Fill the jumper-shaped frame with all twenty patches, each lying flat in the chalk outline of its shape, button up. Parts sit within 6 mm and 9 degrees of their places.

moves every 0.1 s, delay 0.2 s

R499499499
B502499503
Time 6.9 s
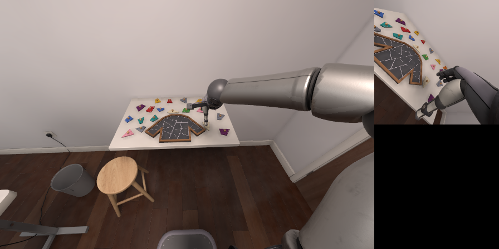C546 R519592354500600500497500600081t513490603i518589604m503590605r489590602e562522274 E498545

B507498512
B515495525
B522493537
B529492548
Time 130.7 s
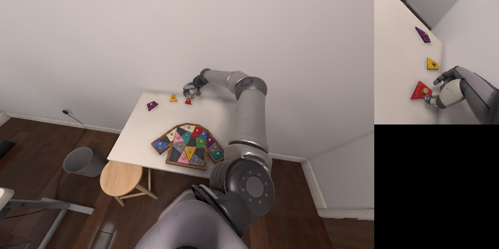C556 R503641401500600500413500549018t513518604i513561605m505536562r492533555e550568328 E460555

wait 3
R500498498
hold
R500498498
hold
hold
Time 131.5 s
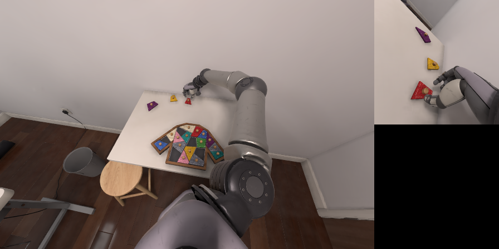C556 R502641400500600500413500549018t513518604i513561605m505536562r492533555e550568328 E460555

hold
Re495495502
Re492491502
Re488486502
Re486485502
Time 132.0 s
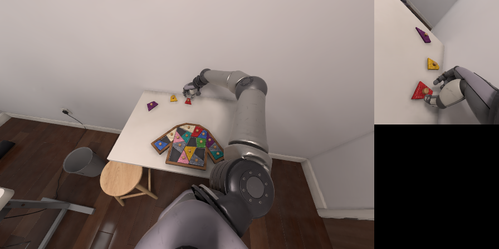C556 R502641400500600500413500549018t513518604i513561605m505536562r492533555e549567328 E460555

Re484485502
Re484487502
Re483488502
Re482489502
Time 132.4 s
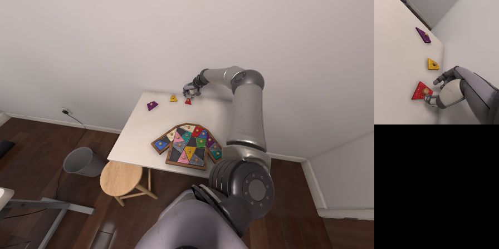C556 R502641400500600500413500549018t513518604i513561605m505536562r492533555e544562329 E460555

Re479489502
Re479490501
R500502499t500505500i500494500e481495502
R500510499e488504502
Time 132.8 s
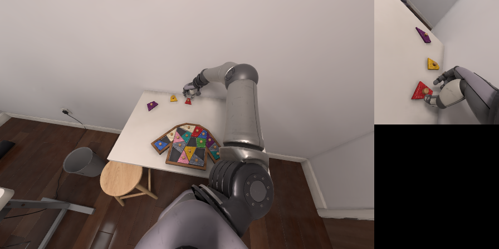C556 R503641400500600500413500549018t513518604i513561605m505536562r492533555e538558330 E460555

R500517499t500505500i500494500e494512503
R500517499t500504500i501494500e496512502
R499511499t500504500i501494500e498509502
Rt500504500i501494500
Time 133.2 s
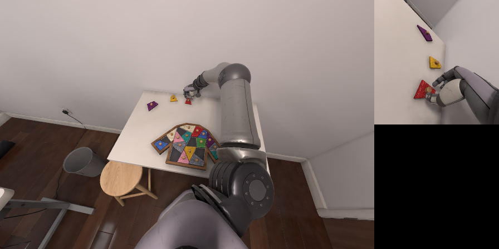C556 R503646400500600500413500549009t513524604i513554606m505536562r492533555e535560331 E460555

Rt499504500i500494500
Rt500501500i500497500
R500497499t501505499i501494498m500500499
R500489499t501506498i501494497m500500497r500500498
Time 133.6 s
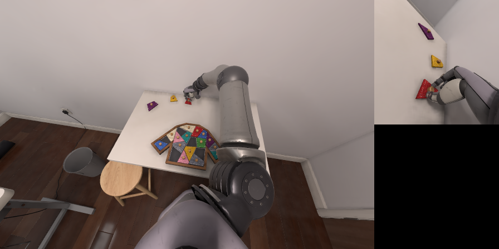C556 R502647400500600500413500549005t512526605i513550606m505536562r492533555e534561331 E460555

R499478497500502500500t501509498i501492497
R496467491500507500500m500500497r500500497
R492462482500514500500t500508498m500500497
R487463469500525500500r500500498
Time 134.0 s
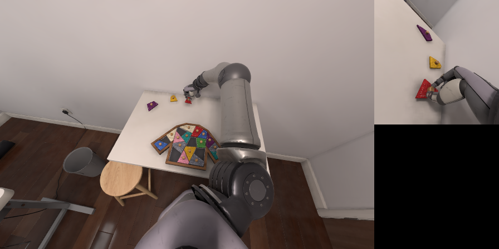C556 R502640399500600500415500553003t513527605i513549606m505537559r492533552e535556329 E460555

R483470458500534500500
R480480449500542500500m500500498r500501499
R480489445500546500500
R480496443499548499500
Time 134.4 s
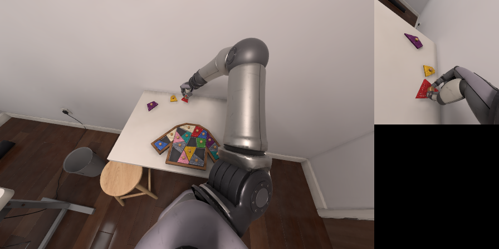C556 R496631388499600500437499578003t512527605i513549606m505537557r492534551e534536321 E460555

R479499442499548499500t501507498r499501499e453470473
R479500442500548499500
R479500442500548499500
R479500442500548499500
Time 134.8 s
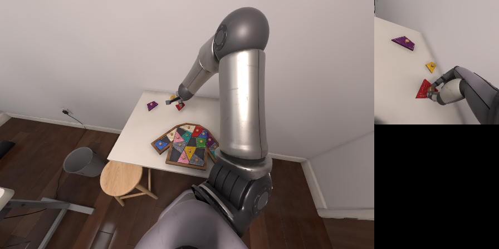C556 R488630367499600500495500600003t513527605i513549606m505537556r491535550e520525312 E460555

R478501442499548499500
R478501441499548499500
R479503441499547499500
R478506443499545500500
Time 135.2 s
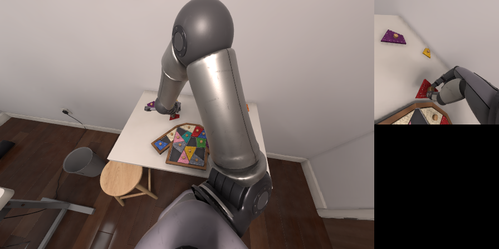C556 R481630348500600501549499587004t513527605i513549606m505537556r491535550e503522303 E460555

R479511448499541500500
R482518458499535500500
R486523468499527500500
R491524479499518500500
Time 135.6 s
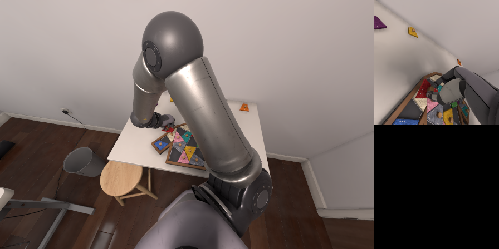C556 R475633333500600501580499559004t513527605i513549606m505537556r491535550e493527301 E460555

R495521488499510501500
R497513494
R499506497500502501500
hold
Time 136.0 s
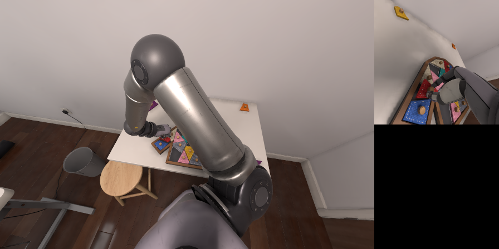C556 R473641328500600500589500545004t513527605i513549606m505537556r491535550e488533303 E460555

hold
R500499500
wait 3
R500499500
hold
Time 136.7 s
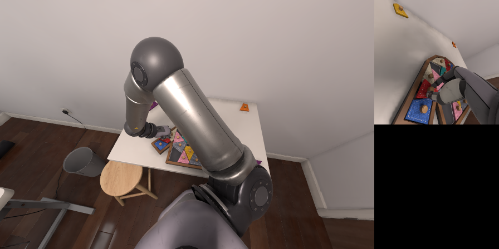C556 R473641328500600500589500545004t513527605i513549606m505537556r491535550e487533303 E460555

hold
R500502500500497500500
R500505500500494500500
R500506499
R500505499
R500504499
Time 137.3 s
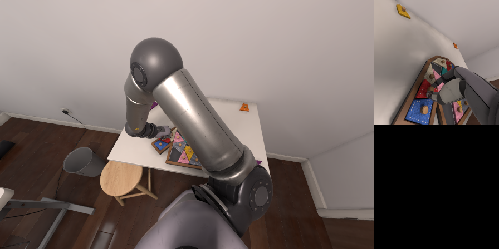C556 R473642328500600500587500549004t513527605i513549606m505537556r491535550e487534303 E460555

R500504500
R500505500
R500505500
R500504499
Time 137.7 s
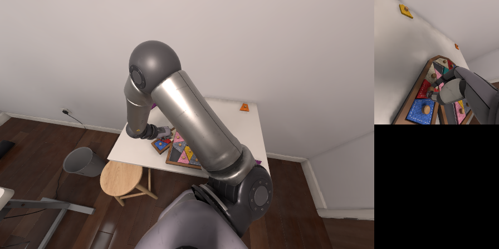C556 R473644328500600500587500549004t513527605i513549606m505537556r491535550e486535304 E460555

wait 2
R500499499t500506499i501494499
R500498499t500502500i500498500
R500495499t500499500i500501500e499496496
R500491500500499500500t500498499i500502499e501494495
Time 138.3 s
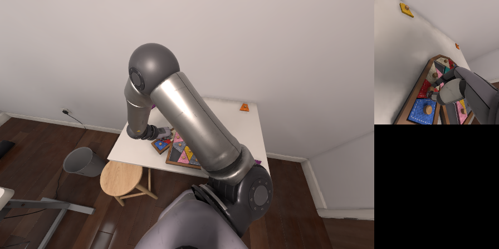C556 R473645328500600500587500549004t513526605i513549606m505537556r491535550e486535304 E460555

R500485502t500497499i500503499
R501479505500497499500t500496500i499504500
R501476517500492500500t500492500i499510500m500500502r500499503
R502477530500486500500t500494500r500499504
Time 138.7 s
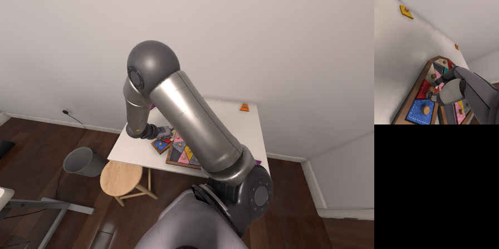C556 R473642329500600500586500550008t512524604i513552605m505537556r491535550e487532302 E460555

R503481547501479500500t500497500r500499504
R503486559501474500500i500502500m500500502r500500503
R504492568501470500500
R505496572500468500500m500500502e521507522
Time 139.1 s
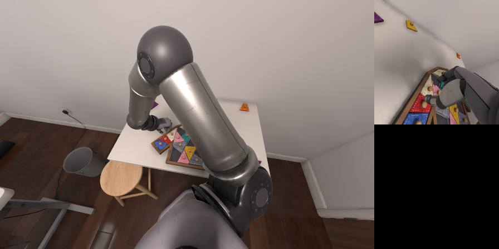C556 R473634340500600500576500564018t512518604i512560605m505537557r491534554e494529305 E460555

R505498575500467500500m500500502
R505499575501467500500m500500502
R505499575501467500500m500500502
R505500575501467500500m500500502
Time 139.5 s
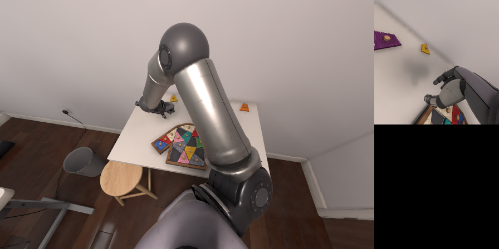C556 R475633367500600499544501590018t512518604i512561605m505536560r491534555e502532313 E460555

R505502573501468500500
R505504570501469500500
R504509561501473500500
R504513551502478500500
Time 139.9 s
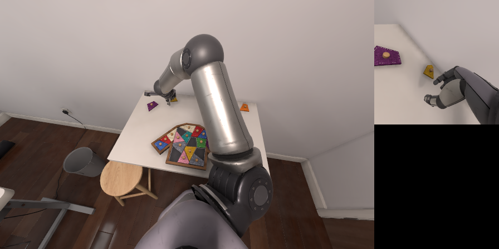C556 R476634389500600499512501599018t512518604i512561605m505536562r491534555e513543324 E460555

R504517536502484501500
R503517523501490501500
R502512512
hold
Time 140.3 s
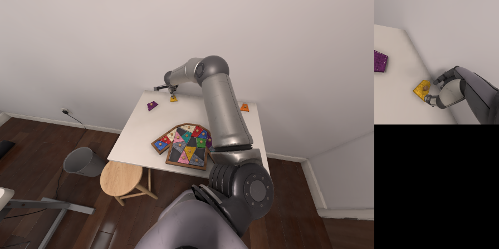C556 R477639406500600500486500599018t512518604i512561605m505536562r491534555e518557330 E460555

hold
hold
hold
hold
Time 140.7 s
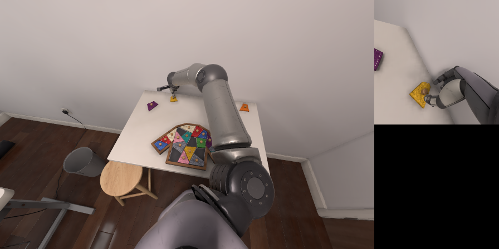C556 R478641408500600500485500599018t512518604i512561605m505536562r491534555e519560330 E460555

hold
R499500497
hold
hold
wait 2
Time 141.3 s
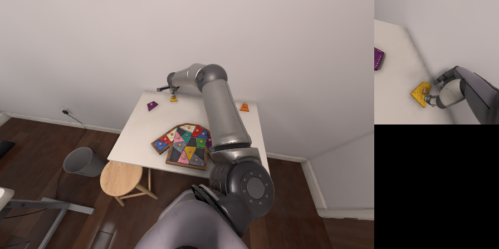C556 R478641407500600500485500599018t512518604i512561605m505536562r491534555e518560330 E460555

R499507498t500505500i500494500
R500515498
R500517498t500505500i500494500
R500513499t500504500i500494500
Rt500504500i501494500
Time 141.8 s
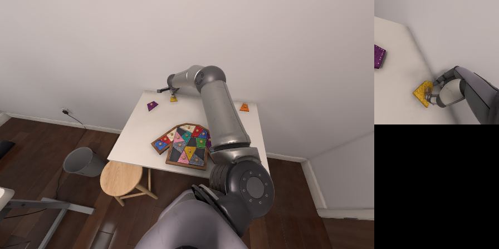C556 R478646407500600500485500599010t512523604i513555606m505536562r491534555e517562331 E460555

Rt500504500i501494500
Rt500504500i501494500
R500499498t500501500i500498499
R500492498t501504499i501494498m500500499
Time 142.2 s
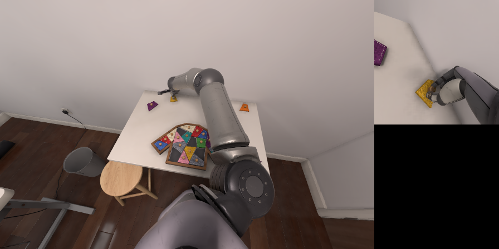C556 R477647407500600500485500599005t513526605i513550606m505536562r491534555e517563331 E460555

R500483497500499500500t501506498i501493497m500500497r501500498
R502471492501498500500t501507498i501493498
R504465483501495500500t500507498m500500497r500500498e515464493
R507465468500491500500m500500497r500500498e520453487
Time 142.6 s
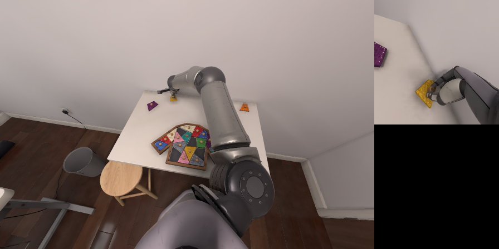C556 R478643406500600500484500599004t513526605i513549605m505536560r492534553e519559330 E460555

R510469454500487500500r500500498e524448482
R513479442500485500500e525449478
R515488435500483500500m500500498r500501498e529457478
R516495430499482499500e541471481
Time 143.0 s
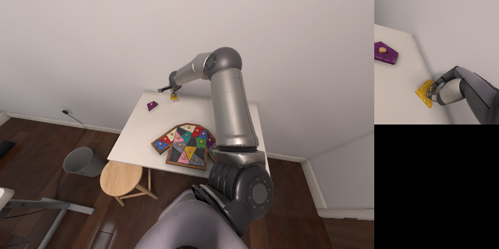C556 R481632391500600501469499595004t513527604i513549606m506537557r492534551e525543325 E460555

R516499429498481499500
R515500428499481500500
R514501429499480500500
R513504432500481500500
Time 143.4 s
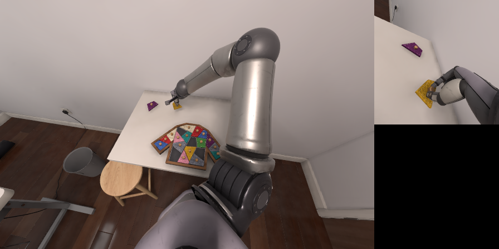C556 R486631371501600500452500588004t513527604i513549606m506537556r492535550e541535319 E460555

R512509436500482500500e547512487
R510514445500485500500e540519492
R508519456499488500500e531523497
R505521470499492500500
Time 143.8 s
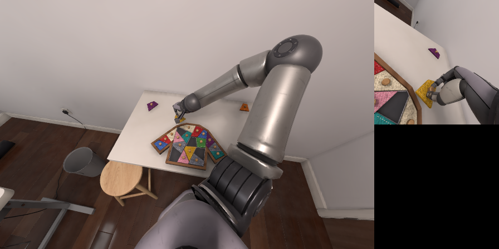C556 R491634350500600501435499576004t513527604i513549606m506537556r492535550e558538315 E460555

R503520482499495500500
R501514491
hold
hold
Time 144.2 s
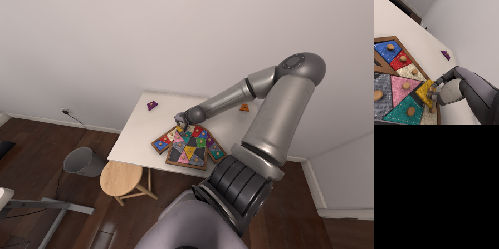C556 R492640342500600500429500571004t513527604i513549606m506537556r492535550e564546315 E460555

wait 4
R500500500
hold
hold
hold
R498503500501498500500
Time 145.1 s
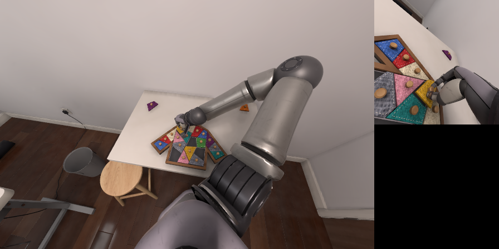C556 R492641342500600500429500571004t513527604i513549606m506537556r492535550e564547316 E460555

R498505500501496500500
R498506500
R499505499500498500500
R499505499
R499504499
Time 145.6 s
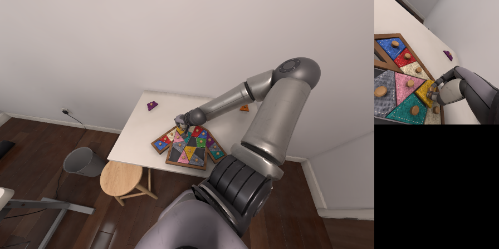C556 R492643342500600500427500568004t513527604i513549606m506537556r492535550e564548316 E460555

R499505499
R500506500
hold
hold
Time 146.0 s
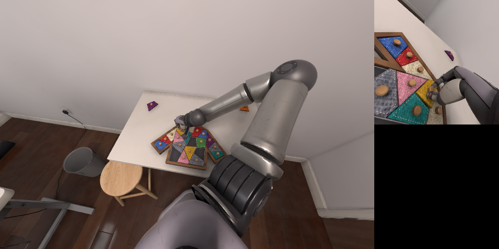C556 R492645342500600500427500568004t513527604i513549606m506537555r492535550e564550317 E460555

hold
R499500499t501505499i501495499
R499499499t500502500i500498500
R500496499t500499500i500501500
R499492500t500498500i500502500
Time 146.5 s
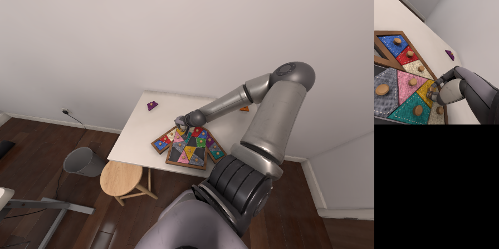C556 R492645342500600500427500568004t513526605i513549606m506537555r492535550e564551317 E460555

R498485501t500497499i500503499
R495479504500501500500t500496500i499504500
R487476513500504500500t500493500i499510500m500500502r500499502
R477476523500507500500t500495500m500501503r500499504e471478504
